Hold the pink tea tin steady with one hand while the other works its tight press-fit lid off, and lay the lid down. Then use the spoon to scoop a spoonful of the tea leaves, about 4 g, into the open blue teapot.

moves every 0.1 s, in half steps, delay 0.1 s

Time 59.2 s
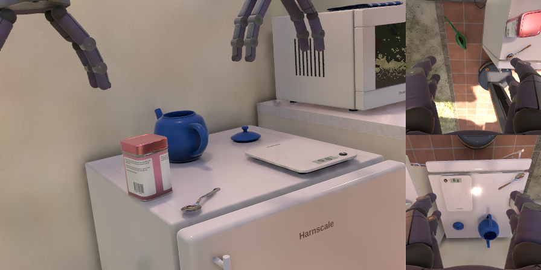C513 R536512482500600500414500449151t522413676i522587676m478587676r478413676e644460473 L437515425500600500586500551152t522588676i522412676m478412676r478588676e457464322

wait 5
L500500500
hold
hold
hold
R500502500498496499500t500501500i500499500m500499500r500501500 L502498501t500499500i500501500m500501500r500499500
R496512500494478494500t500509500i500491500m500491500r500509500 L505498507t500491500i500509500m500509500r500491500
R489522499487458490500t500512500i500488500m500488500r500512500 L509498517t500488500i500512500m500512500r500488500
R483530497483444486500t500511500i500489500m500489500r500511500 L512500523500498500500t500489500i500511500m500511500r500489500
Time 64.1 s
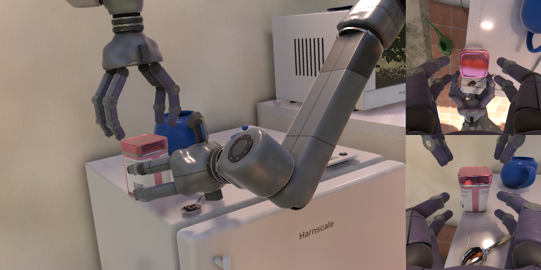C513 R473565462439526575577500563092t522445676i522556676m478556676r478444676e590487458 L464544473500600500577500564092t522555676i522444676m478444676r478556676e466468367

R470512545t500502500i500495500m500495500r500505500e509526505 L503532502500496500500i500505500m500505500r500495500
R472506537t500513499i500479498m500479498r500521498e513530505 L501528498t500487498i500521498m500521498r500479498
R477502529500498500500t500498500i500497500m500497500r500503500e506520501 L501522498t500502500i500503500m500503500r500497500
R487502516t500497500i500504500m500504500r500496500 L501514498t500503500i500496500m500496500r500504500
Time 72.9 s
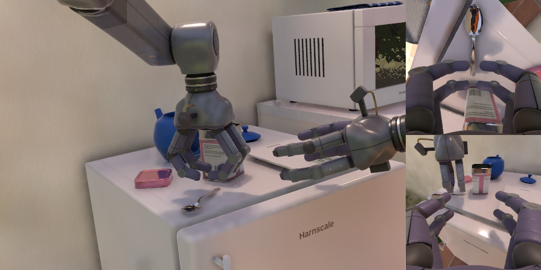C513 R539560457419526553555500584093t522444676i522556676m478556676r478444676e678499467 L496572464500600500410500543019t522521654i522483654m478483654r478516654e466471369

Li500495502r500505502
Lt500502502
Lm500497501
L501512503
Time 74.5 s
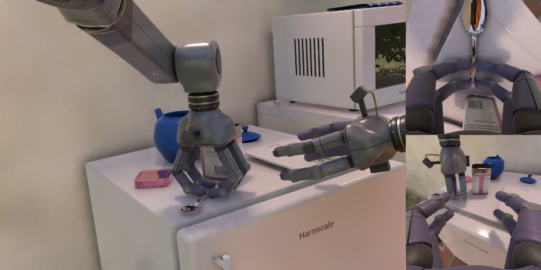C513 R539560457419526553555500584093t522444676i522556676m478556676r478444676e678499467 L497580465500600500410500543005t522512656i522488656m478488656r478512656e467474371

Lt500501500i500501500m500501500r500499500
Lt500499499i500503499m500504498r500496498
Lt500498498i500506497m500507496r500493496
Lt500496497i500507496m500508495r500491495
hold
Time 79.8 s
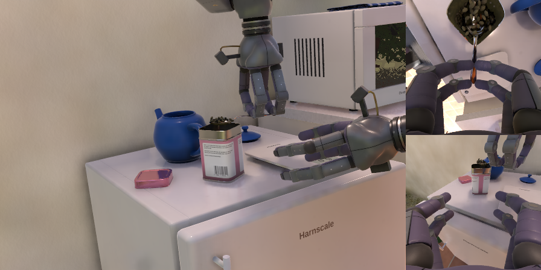C513 R539560457419526553555500584093t522444676i522556676m478556676r478444676e678499467 L527549494502600500480500598000t522510655i522491655m478488656r478512656e490464396

L500500500500500500500
hold
hold
hold
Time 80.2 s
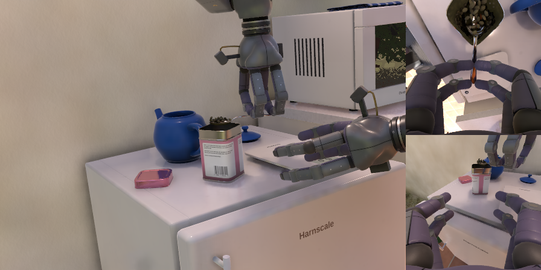C513 R539560457419526553555500584093t522444676i522556676m478556676r478444676e678499467 L528549494501600500480500598000t522510655i522491655m478488656r478512656e490464396

hold
L481494517499514502500
L461488538500530504500
L449486550500538504500
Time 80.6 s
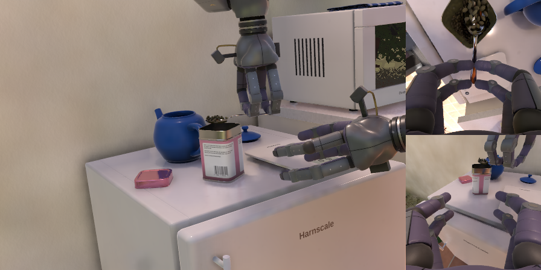C513 R539560457419526553555500584093t522444676i522556676m478556676r478444676e678499467 L523548498500600500491500600000t522510655i522491655m478488656r478512656e492465398

L446490552500540504500
L443490553502542505500
L444494551503542506500
L444498551503540506500
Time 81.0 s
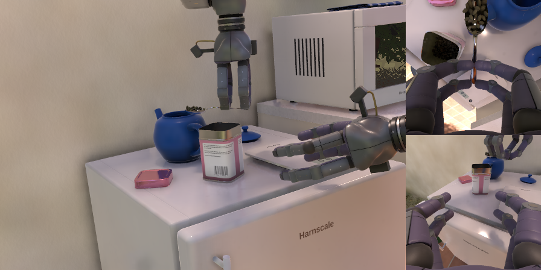C513 R539560457419526553555500584093t522444676i522556676m478556676r478444676e678499467 L511546509497600500522500598000t522510655i522491655m478488656r478512656e500471404

L447502550504538505500
L452502544510534499500
L459502537516530488500
L472498521523518471500
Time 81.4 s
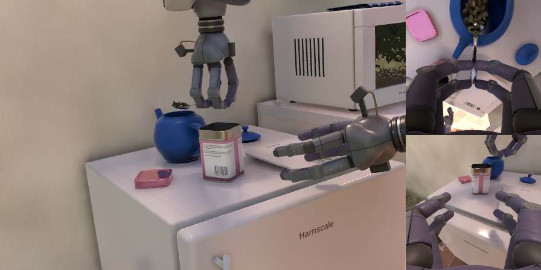C513 R539560457419526553555500584093t522444676i522556676m478556676r478444676e678499467 L501546519501600506547494588000t522510655i522491655m478488656r478512656e508478409

L485494506528506458500
L490488497529502452500
L490484492528502449500
L492486493528500449500
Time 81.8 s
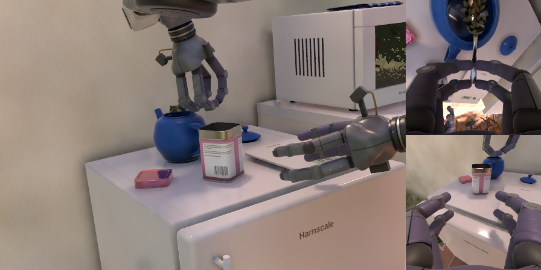C513 R538560457419526553555500584093t522444676i522556676m478556676r478444676e678499467 L499544520534591525542462582000t522510655i522491655m478488656r478512656e490483398

L491486495528500449500
L490488494526500453500
L490486492523500458500
L499464493510500478500
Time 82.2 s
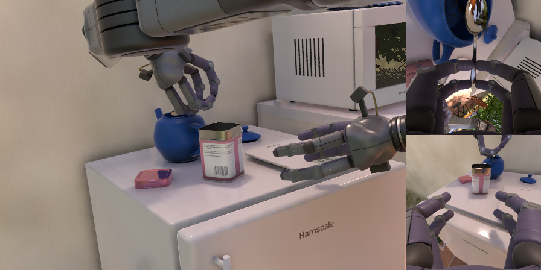C513 R539560457419526553555500584093t522444676i522556676m478556676r478444676e678499467 L498541519561568540525435572000t522510655i522491655m478488656r478512656e481494389

L510440494494498499500
L529432482476492502500
L539446462461486496500e491448500
L541462454455482486500e493462496
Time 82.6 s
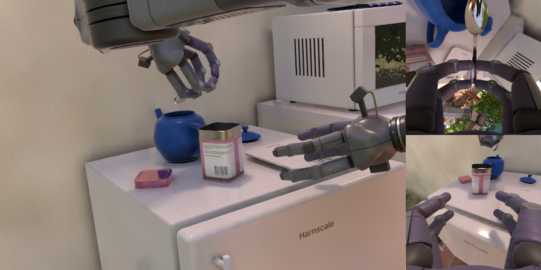C513 R539560457419526553555500584093t522444676i522556676m478556676r478444676e678499467 L503529515560573533519447583000t522510655i522491655m478488656r478512656e479486388

L541472452454480479500e493478492
L542480450457480474500
L542478450460482469500
L543480448462482465500
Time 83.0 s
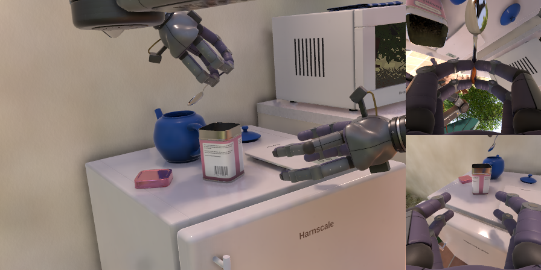C513 R539560457419526553555500584093t522444676i522556676m478556676r478444676e678499467 L512523504570569520498474597000t522510655i522491655m478488656r478512656e476484385

L542482450466482463500
L537484454473482467500
L530486462478486469500
L518490476488492480500
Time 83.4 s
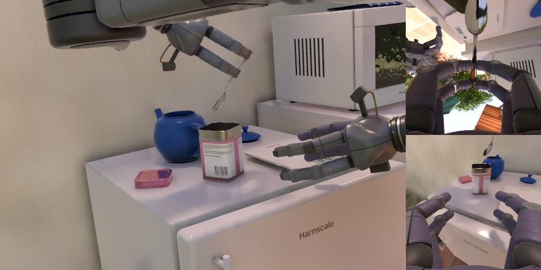C513 R539560457419526553555500584093t522444676i522556676m478556676r478444676e678499467 L521519494582554517481497598000t522510655i522491655m478488656r478512656e470489376

hold
Li500502499r500489492
hold
L500502500499502497500
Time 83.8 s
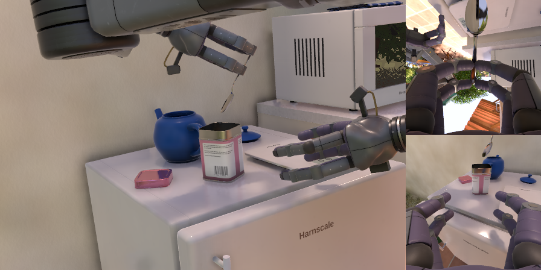C513 R539560457419526553555500584093t522444676i522556676m478556676r478444676e678499467 L522519493584552517480500598000t522510655i522491655m478488656r478512656e469490375

L490528497502500485500
L478560495506500473500
L475578495507500472500
L482574499505500478500
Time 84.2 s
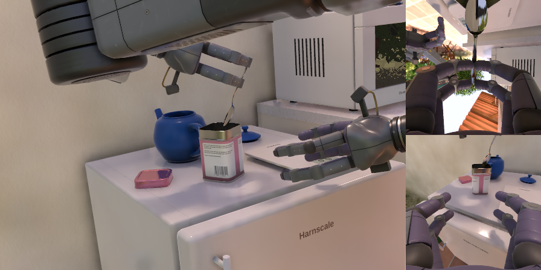C513 R539560457419526553555500584093t522444676i522556676m478556676r478444676e678499467 L518529492591538518481500598000t522510655i522491655m478488656r478512656e471500374

L492566498502500488500
L497560498
L489548496498498508500
L480538495495498522500
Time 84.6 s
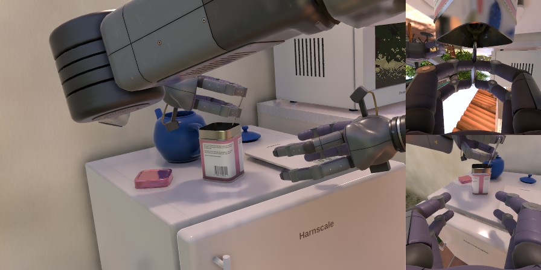C513 R539560457419526553555500584093t522444676i522556676m478556676r478444676e678499467 L517542492592534518480500598000t522510655i522491655m478488656r478512656e473507375

L486522497493500537500e485454498
L502508501491500545500e484436500
L517500503490500551500
L528500504490500551500
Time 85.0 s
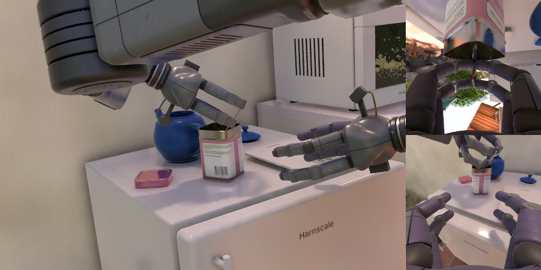C513 R539560457419526553555500584093t522444676i522556676m478556676r478444676e678499467 L516546492577562515480500598000t522510655i522491655m478488656r478512656e470495376

L529500505490500551500
L531500506490500551500
L530500508490502551500
L529502505490502551500
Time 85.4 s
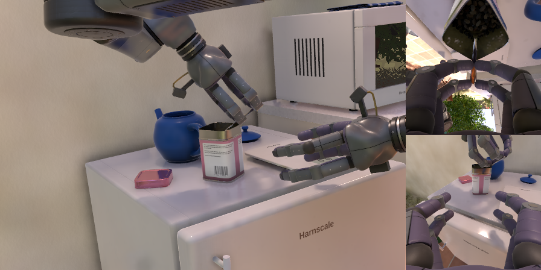C513 R539560457419526553555500584093t522444676i522556676m478556676r478444676e678499467 L521547493548587510480500598000t522510655i522491655m478488656r478512656e473481382

L528506504490500551500
L525510505491500550500
L527506506490500547500
L528500507490500543500m500510493r500489493
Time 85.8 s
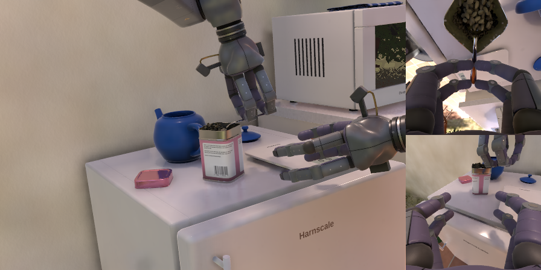C513 R539560457419526553555500584093t522444676i522556676m478556676r478444676e678499467 L525549494514599503480500598000t522510655i522491655m478488656r478512656e484469392

L520496505494500527500
L509498500499500511500
hold
hold
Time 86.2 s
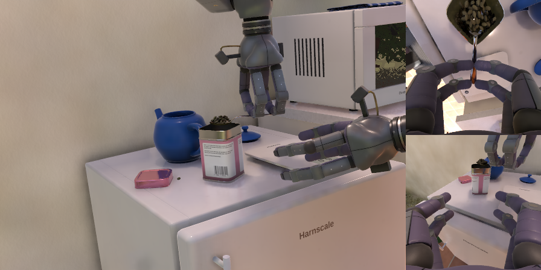C513 R539560457419526553555500584093t522444676i522556676m478556676r478444676e678499467 L528549494501600500480500598000t522510655i522491655m478488656r478512656e490465396

hold
hold
hold
hold
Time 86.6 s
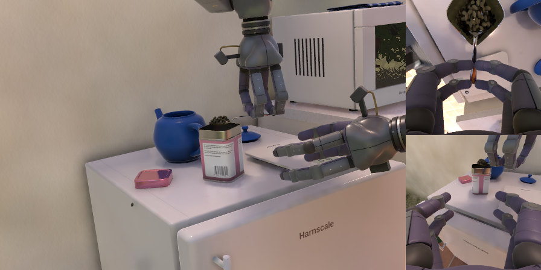C513 R539560457419526553555500584093t522444676i522556676m478556676r478444676e678499467 L528549494502600500480500598000t522510655i522491655m478488656r478512656e490465396

hold
hold
hold
hold
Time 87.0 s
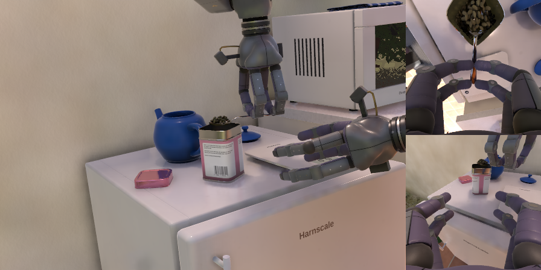C513 R539560457419526553555500584093t522444676i522556676m478556676r478444676e678499467 L528549494502600500480500598000t522510655i522491655m478488656r478512656e490465396

hold
hold
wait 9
L480494519499514502500
L461488538500530504500
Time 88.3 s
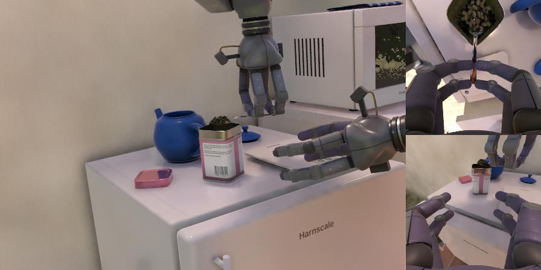C513 R539560457419526553555500584093t522444676i522556676m478556676r478444676e678499467 L526549496501600500484500599000t522510655i522491655m478488656r478512656e490466397

L448486549500538504500
L444490551502540505500
L441492552502540505500
L443494553502542505500
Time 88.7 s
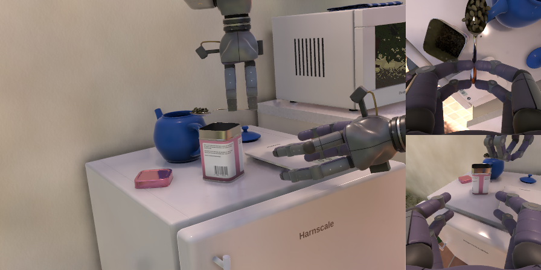C513 R539560457419526553555500584093t522444676i522556676m478556676r478444676e678499467 L514546507498600500514500599000t522510655i522491655m478488656r478512656e497470402

L446498552503542506500
L447502550503540506500
L451502543508534498500
L460502535517528486500
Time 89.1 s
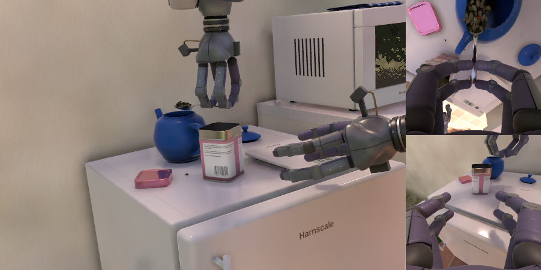C513 R539560457419526553555500584093t522444676i522556676m478556676r478444676e678499467 L503546517498600503542498591000t522510655i522491655m478488656r478512656e509477409

L470498520525518472500
L484494505527506460500
L490488497529500452500
L494486494528500449500
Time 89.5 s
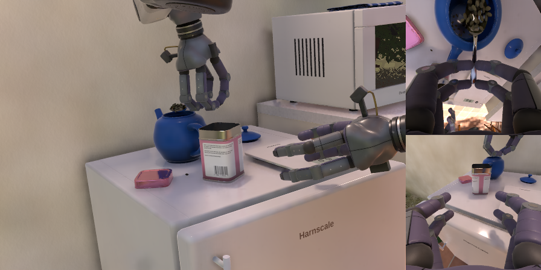C513 R539560457419526553555500584093t522444676i522556676m478556676r478444676e678499467 L500545520525595521545470584000t522510655i522491655m478488656r478512656e494481401

L492486493528502449500
L490486492530502450500
L490488494526500453500
L490486494523500458500
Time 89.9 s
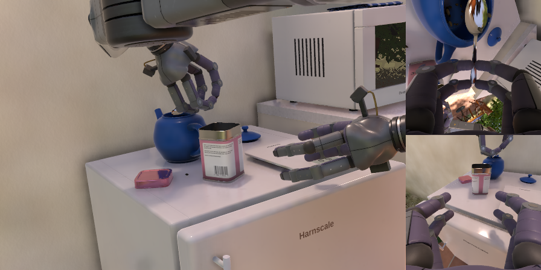C513 R539560457419526553555500584093t522444676i522556676m478556676r478444676e678499467 L499542520556574537530440574000t522510655i522491655m478488656r478512656e482492390

L498466495510500478500
L510442494494496499500e488466498
L529430482474492501500e494442499
L539444462459486495500
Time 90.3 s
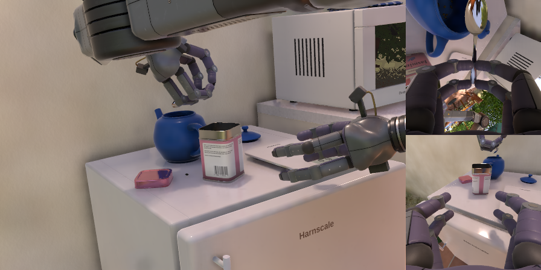C513 R539560457419526553555500584093t522444676i522556676m478556676r478444676e678499467 L501531517561571537522441577000t522510655i522491655m478488656r478512656e479488388

L541460454455482486500
L541474452456482480500
L542480450457482474500
L544480449459480470500
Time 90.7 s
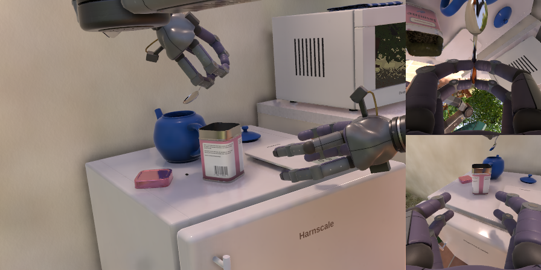C513 R539560457419526553555500584093t522444676i522556676m478556676r478444676e678499467 L510524507566572522504467594000t522510655i522491655m478488656r478512656e477484386

L544480449462480465500
L543482448466482463500
L535484453472484464500
L529486461478486469500
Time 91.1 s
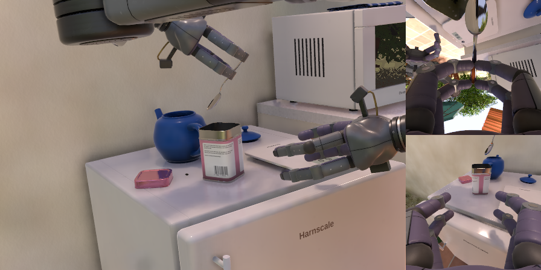C513 R539560457419526553555500584093t522444676i522556676m478556676r478444676e678499467 L519520496580558517484493599000t522510655i522491655m478488656r478512656e471488379

L517490478488492480500
L507496492
hold
hold
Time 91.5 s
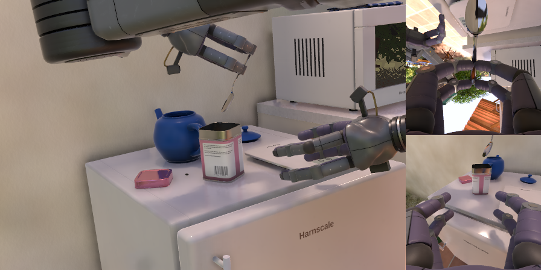C513 R539560457419526553555500584093t522444676i522556676m478556676r478444676e678499467 L522518493584551517480500598000t522510655i522491655m478488656r478512656e470491375

hold
hold
L490532497503500486500
L480562495506500473500
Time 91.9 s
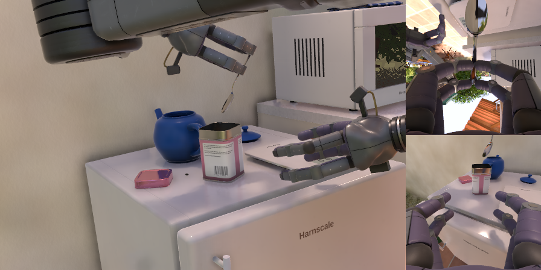C513 R539560457419526553555500584093t522444676i522556676m478556676r478444676e678499467 L521520493586548517481500598000t522510655i522491655m478488656r478512656e470493375

L475576495504500472500
L480568498505500478500
L490562497503500486500e512536500
L495554497499500497500
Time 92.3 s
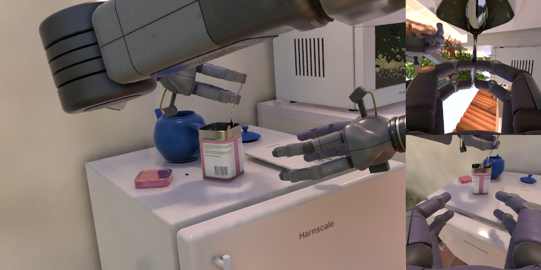C513 R538560457419526553555500584093t522444676i522556676m478556676r478444676e678499467 L517535492593533518481500598000t522510655i522491655m478488656r478512656e472505375

L488538498497500517500
L481524496495500534500
L490508497492498543500
L509506500489500549500
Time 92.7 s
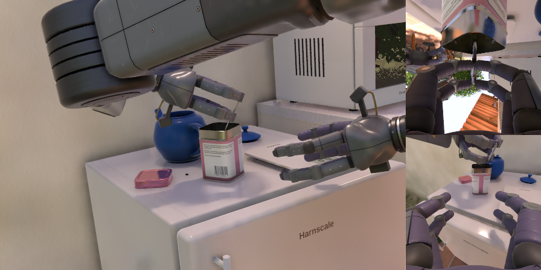C513 R538560457419526553555500584093t522444676i522556676m478556676r478444676e678499467 L514542491584551517480500598000t522510655i522491655m478488656r478512656e471499375

L523508504489500549500
L528512507491500550500
L531514506491500550500
L529512505490500547500
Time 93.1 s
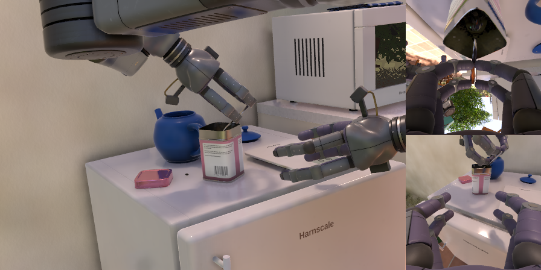C513 R539560457419526553555500584093t522444676i522556676m478556676r478444676e678499467 L519546492560579512480500598000t522510655i522491655m478488656r478512656e471487379

L528508504490500547500
L527506506491500550500
L527508506491500550500
L525510505490500547500e552442550
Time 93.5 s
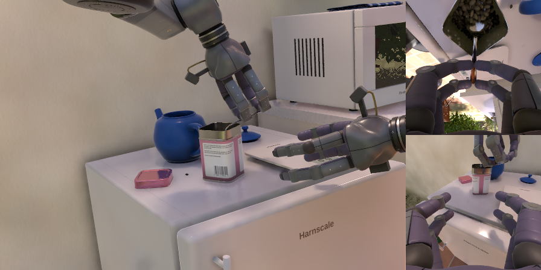C513 R539560457419526553555500584093t522444676i522556676m478556676r478444676e678499467 L524549493529596506480500598000t522510655i522491655m478488656r478512656e478475387

L527504506491500545500e560444549
L527498506492500539500
L517496503496500523500
hold
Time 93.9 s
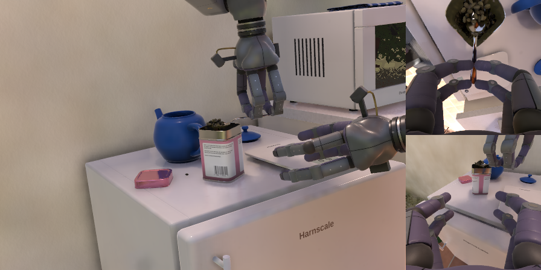C513 R539560457419526553555500584093t522444676i522556676m478556676r478444676e678499467 L528549494502600501480500598000t522510655i522491655m478488656r478512656e489466396

L498500499499500502500
hold
L503500499
hold
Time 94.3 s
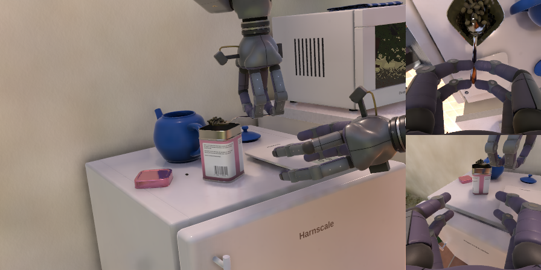C513 R539560457419526553555500584093t522444676i522556676m478556676r478444676e678499467 L527549494501600500480500598000t522510655i522491655m478488656r478512656e490465396

hold
hold
hold
hold
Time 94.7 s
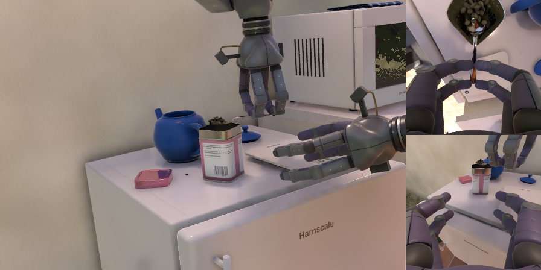C513 R539560457419526553555500584093t522444676i522556676m478556676r478444676e678499467 L527549494501600500480500598000t522510655i522491655m478488656r478512656e490465396

L480494519499516502500
L461488538500530504500
L448486549500538504500
L444490551500540504500
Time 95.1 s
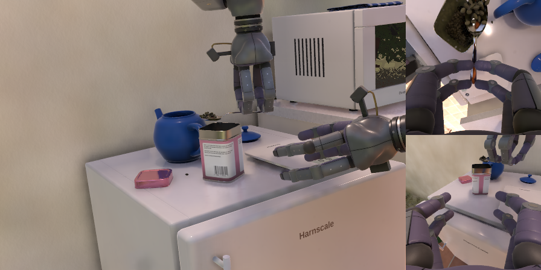C513 R539560457419526553555500584093t522444676i522556676m478556676r478444676e678499467 L520547501500600500499500600000t522510655i522491655m478488656r478512656e494468399

L442492550502540505500
L444494551503542506500
L446498552503542506500
L446502552504538505500
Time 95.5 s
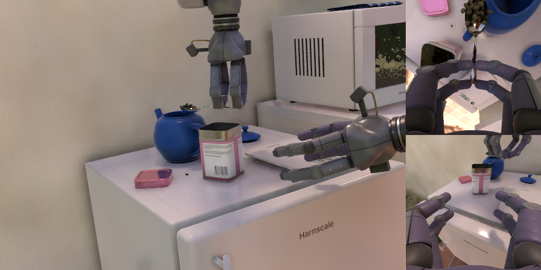C513 R539560457419526553555500584093t522444676i522556676m478556676r478444676e678499467 L508546512496600501530500596000t522510655i522491655m478488656r478512656e503473406

L452502544508534498500
L460500535516530488500
L473498519523518471500
L484494505528506458500
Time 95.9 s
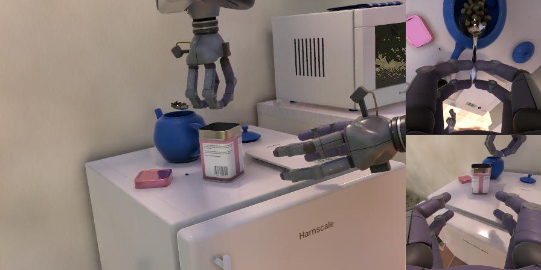C513 R539560457419526553555500584093t522444676i522556676m478556676r478444676e678499467 L500546520508599510548487587000t522510655i522491655m478488656r478512656e505479407

L489490499529502452500
L490486494530500450500
L492486493528500449500
L492484493528500449500
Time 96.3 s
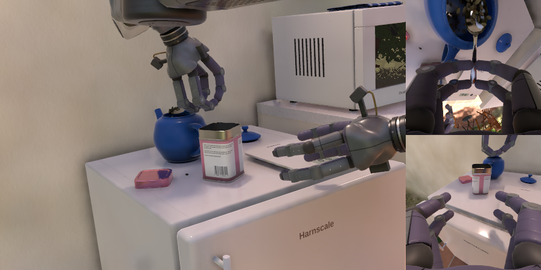C513 R539560457419526553555500584093t522444676i522556676m478556676r478444676e678499467 L499543520542586530539454580000t522510655i522491655m478488656r478512656e486486395

L490488492526502453500
L490490494523500458500
L495492497516500472500
hold
